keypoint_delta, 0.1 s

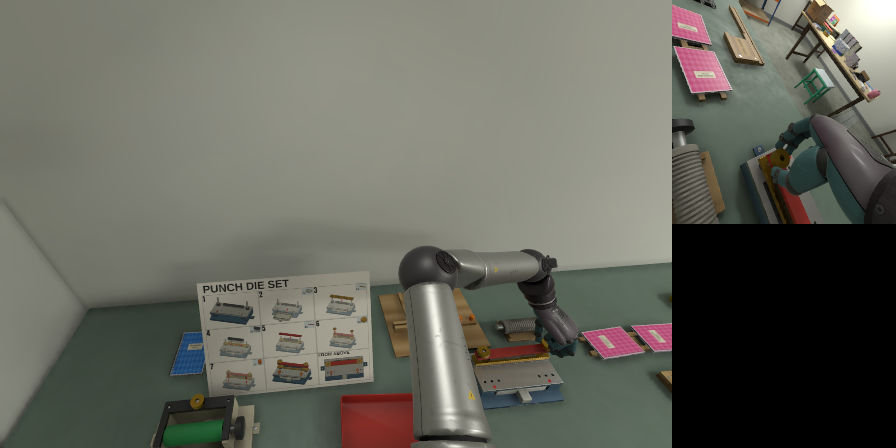R 541 740 461, 0 100 0, 68 0 -73, 23, tips 15 28 124, 25 67 125, 6 65 125, -10 43 56, -22 42 51. Base. Camera 846, 0 61 79, 100 0 0

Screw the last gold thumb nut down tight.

R499500500481499488518500514t501494500i499504500m500505500r500500502l500499502 B500500500
